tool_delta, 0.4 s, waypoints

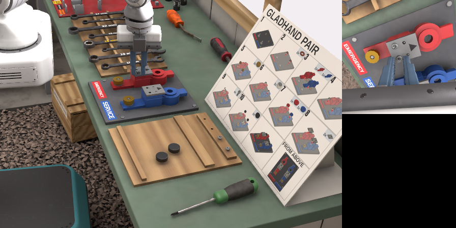R -49 707 1221, 0 100 0, 100 0 10, 14. Base. Camera 775, 3 57 82, 100 -5 0

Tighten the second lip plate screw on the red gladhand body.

R502505499500499396500 B500500500
